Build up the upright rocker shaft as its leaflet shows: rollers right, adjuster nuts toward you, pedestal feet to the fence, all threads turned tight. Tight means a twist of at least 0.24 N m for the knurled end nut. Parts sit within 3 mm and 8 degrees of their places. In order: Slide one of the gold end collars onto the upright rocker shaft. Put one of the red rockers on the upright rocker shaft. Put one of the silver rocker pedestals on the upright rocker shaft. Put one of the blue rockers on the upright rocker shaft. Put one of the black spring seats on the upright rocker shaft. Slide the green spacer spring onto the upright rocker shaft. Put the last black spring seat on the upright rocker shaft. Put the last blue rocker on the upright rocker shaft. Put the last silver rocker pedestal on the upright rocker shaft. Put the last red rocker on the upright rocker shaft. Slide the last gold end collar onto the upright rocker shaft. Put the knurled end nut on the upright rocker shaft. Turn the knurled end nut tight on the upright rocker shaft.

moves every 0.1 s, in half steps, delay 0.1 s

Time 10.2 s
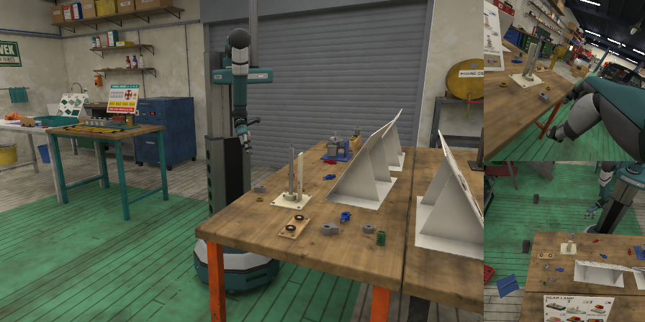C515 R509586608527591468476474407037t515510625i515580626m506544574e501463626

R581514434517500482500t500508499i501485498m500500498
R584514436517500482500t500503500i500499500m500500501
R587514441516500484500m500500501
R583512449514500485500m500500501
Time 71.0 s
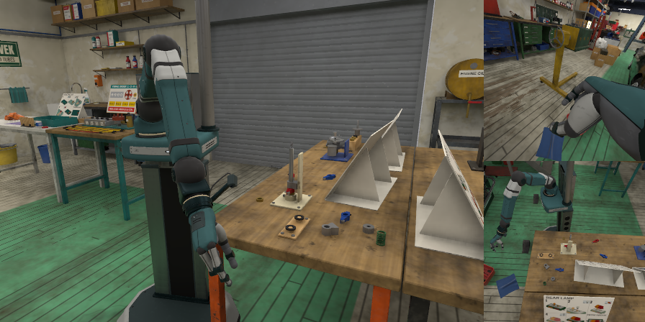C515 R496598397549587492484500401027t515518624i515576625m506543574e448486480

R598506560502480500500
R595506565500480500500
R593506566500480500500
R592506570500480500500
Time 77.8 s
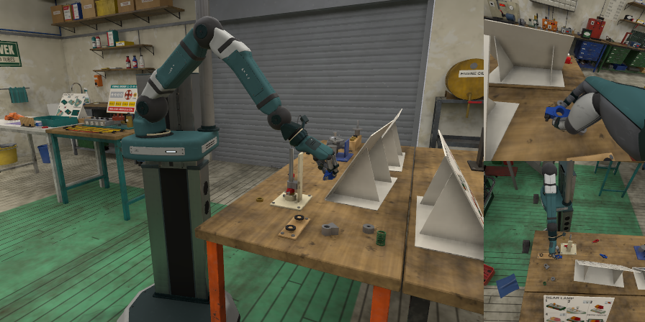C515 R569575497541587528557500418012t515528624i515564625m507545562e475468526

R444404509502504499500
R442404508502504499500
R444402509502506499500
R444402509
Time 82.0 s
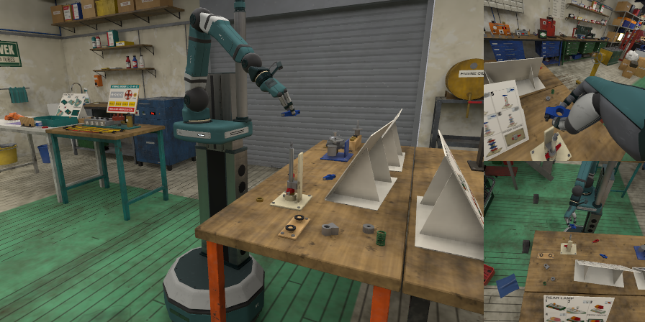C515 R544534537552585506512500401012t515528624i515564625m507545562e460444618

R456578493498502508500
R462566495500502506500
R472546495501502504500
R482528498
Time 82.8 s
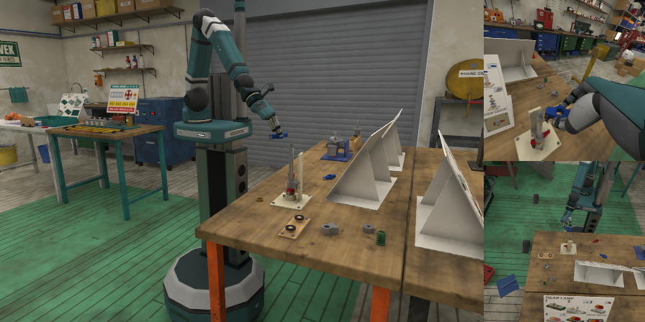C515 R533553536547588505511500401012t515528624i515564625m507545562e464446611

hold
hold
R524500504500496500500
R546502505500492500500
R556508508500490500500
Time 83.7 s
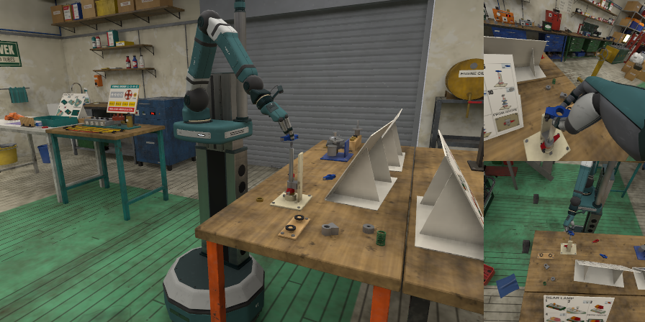C515 R544555537546589508518500402012t515528624i515564625m507545562e470449607

R500530502
R500530500
R500532500
R498544500
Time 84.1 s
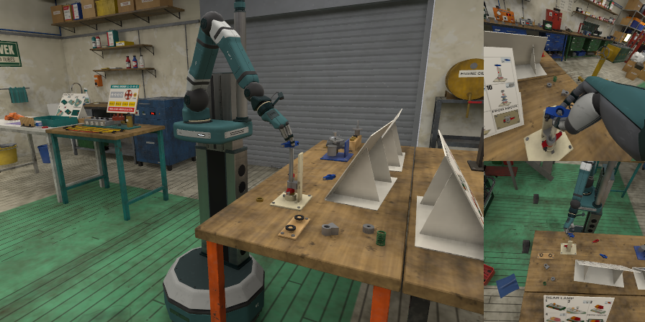C515 R544562537546588509518500402012t515528624i515564625m507545562e473451604

R498558500
R500570500
R500576500
R498580500
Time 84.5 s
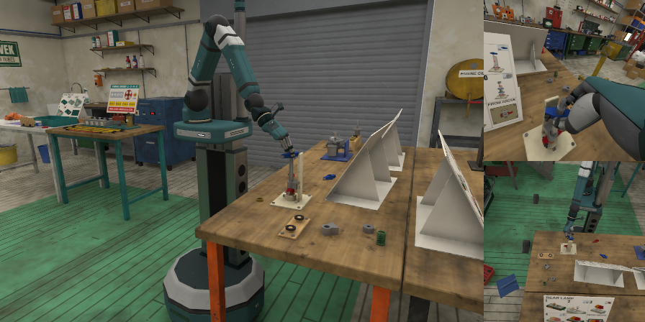C515 R544573537546588509518500402012t515528624i515564625m507545562e479455597

R498578500
R498570500
R500556500t503520494
R498536500
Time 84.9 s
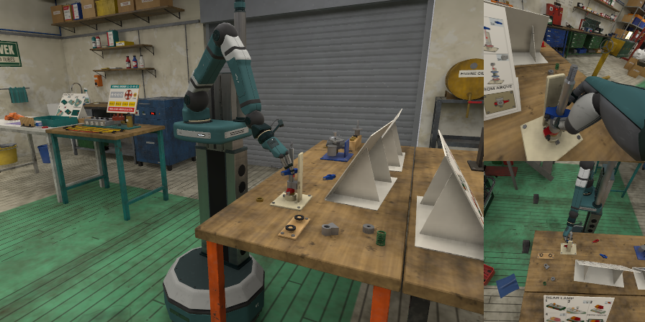C515 R544589537546588509518500402012t515528624i515564625m507545562e486464589

R498520500
hold
hold
hold
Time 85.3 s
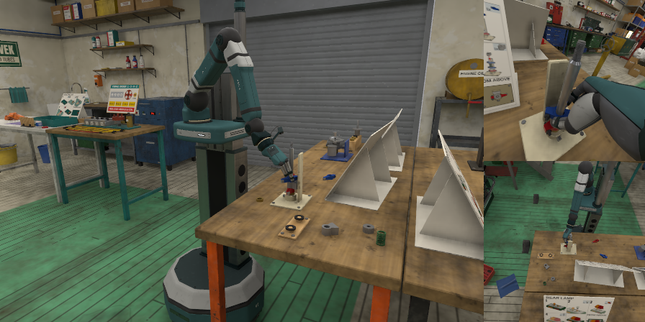C515 R544594537546588509518500402012t516528624i515564625m507545562e489468586

hold
R500500500t501515496i502486496
Rt501505499i501495499
Rt500499500i500501500
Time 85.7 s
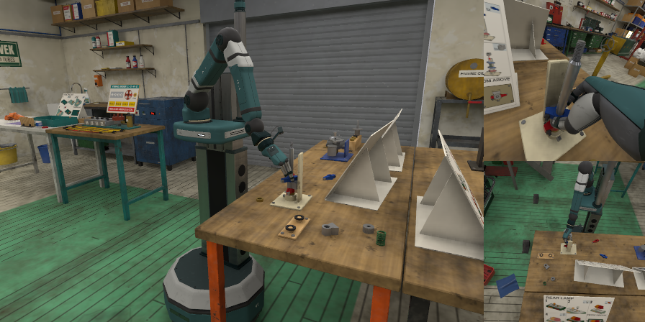C515 R544594537546588509518500402012t516527624i515564625m507545562e489468586

Rt500497500i500503500
Rt500495500i500505500
R496500499t500492500i500510500m500499505
R479500495500504500500t500494500i500507500m500499506
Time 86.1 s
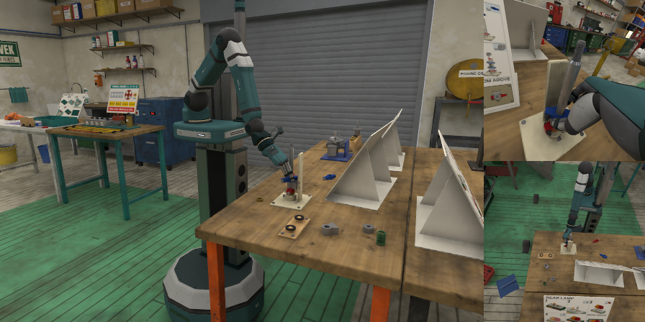C515 R544594537546588509518500402017t515524624i515567626m507545562e489468586

R463498484500508500500t500498500m500500506
R463498468500510500500m499500506
R472500456500510500500m499500506
R488502458500508500500
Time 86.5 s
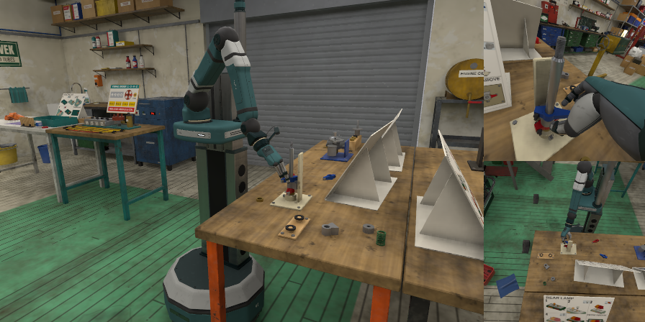C515 R539594534546588506513500401024t515519624i515574626m507544569e486468584

R498500467
R503498478
R504498484
R500500490
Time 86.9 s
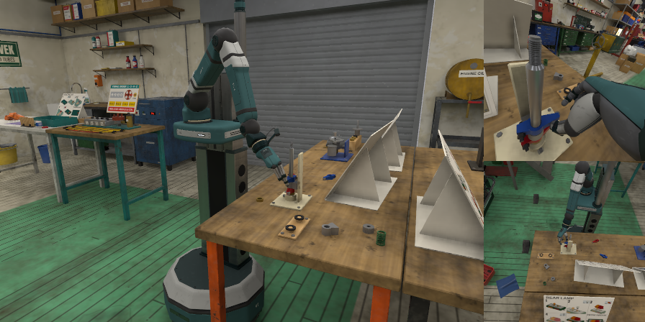C515 R538594527547588505510500400024t515520624i515574626m506543574e486469582

R497496497
R486482507500502500500
R478466515
R476458521
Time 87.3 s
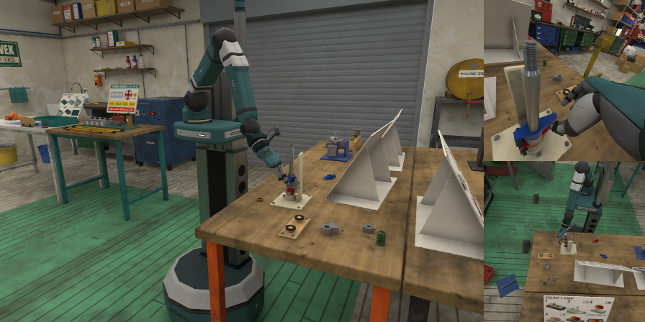C515 R537593526546588504509500400024t515520624i515574626m506544574e485468582

R482456522
R487468517
R493480511
hold
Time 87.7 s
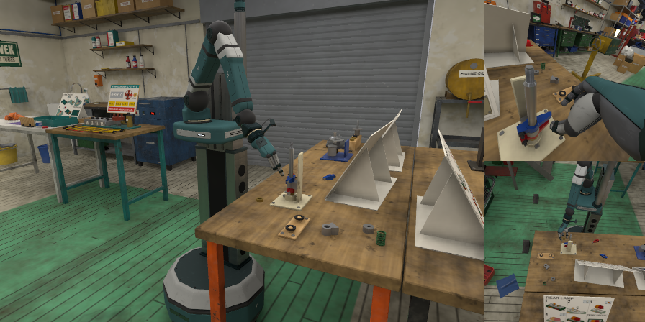C515 R533585530547588504508500400024t515520624i515574626m506544574e480461588

hold
hold
R500510473500504498500t500497500i500502500
R502522443501510496500
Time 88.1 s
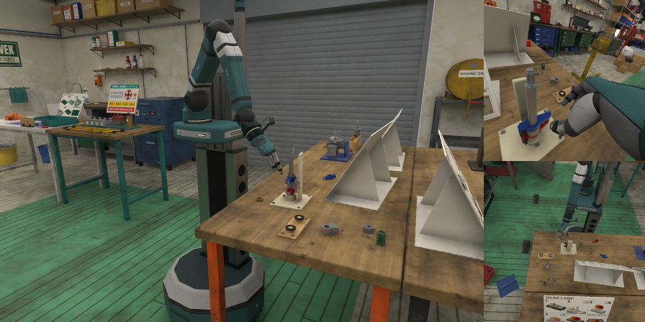C515 R533584531546589504508500400024t515520624i515574626m506544574e479460589

R500534416501514496500
R496536402499514496500
R490536399499514496500
R487538396499516496500
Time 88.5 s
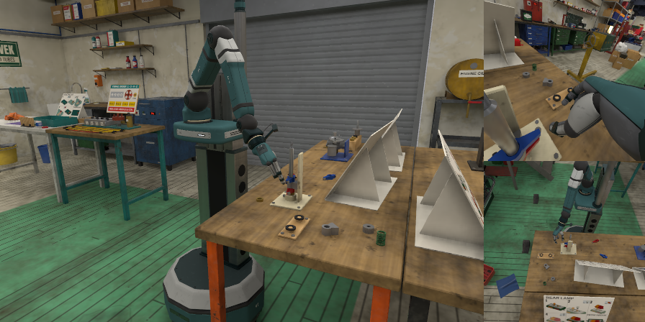C515 R534590516549587501500501400028t515517624i515576626m506544574e481468580

R483538397499516496500
R479538396499516496500
R474534399497514497500
R472534404497514497500
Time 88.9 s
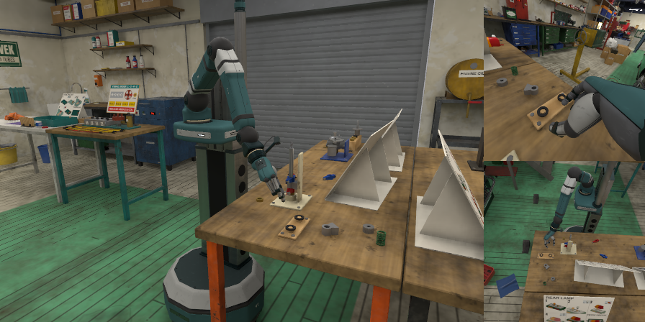C515 R531597495551586495490501401028t515517624i515576626m506544574e481480569

R474526423499512498500
R477518443499510498500
R484510465
R491506479
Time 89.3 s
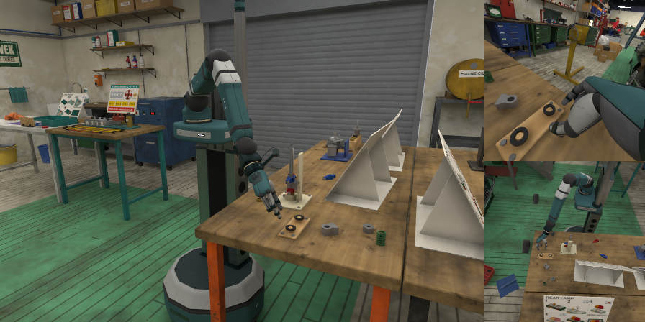C515 R527603479552585491482501402028t515517624i515576626m506544574e480490562

hold
R497500497
hold
hold
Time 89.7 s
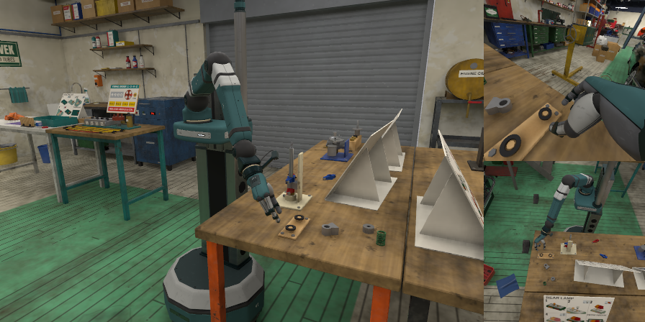C515 R526604476552585490481500402028t515517624i515576626m506544574e479492560

hold
R520514495500498500500
R540530487500496498500
R543540486500496500500
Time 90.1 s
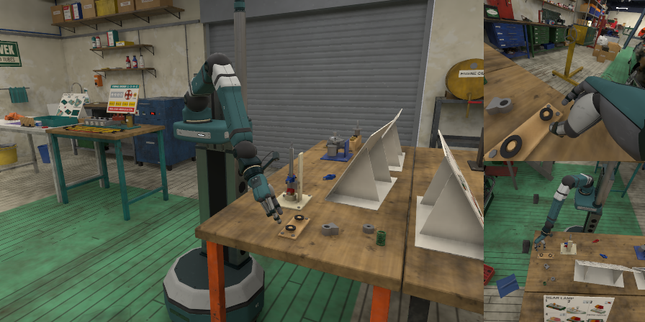C515 R528606475552585490482500402028t515517624i515576626m506544574e480493560

R532536489500496500500
R518524494
R509514498
R502506499
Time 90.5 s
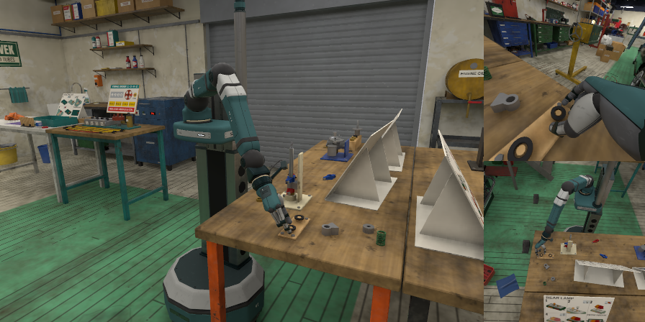C515 R534612473552585492484500401028t515517624i515576626m506544574e483502558

hold
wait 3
R502500500t500506500i500494500
hold
R501500502i500494500
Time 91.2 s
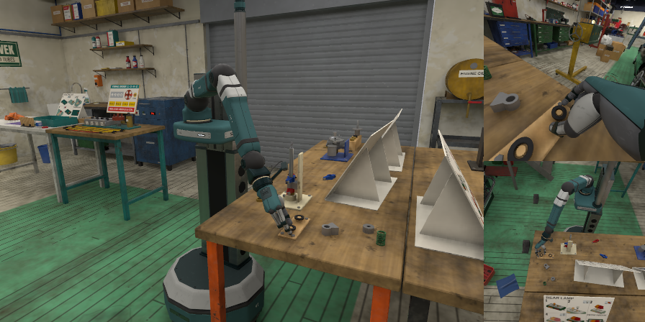C515 R535613473552585492484500401027t515518624i515575626m506544574e484503558

Rt500504500i500494500
R500498500t500504500i500494500
Rt500504500i500494500
Rt500502500i500496499
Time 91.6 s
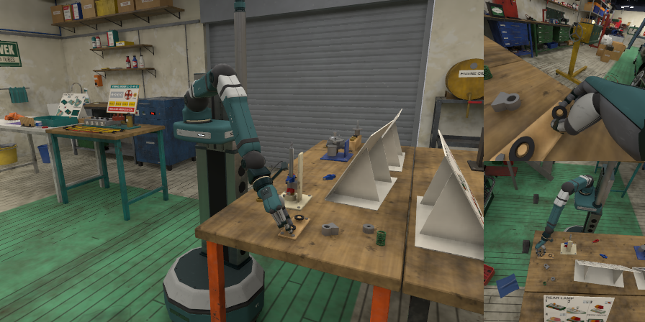C515 R535613473552585492484500401017t515524624i515568626m506544574e484503558

Rt500508498i501490497m500500499
Rt501515496i502485495m500500497
Rt501517495i502484495
Rt501518495i502483495m500500497
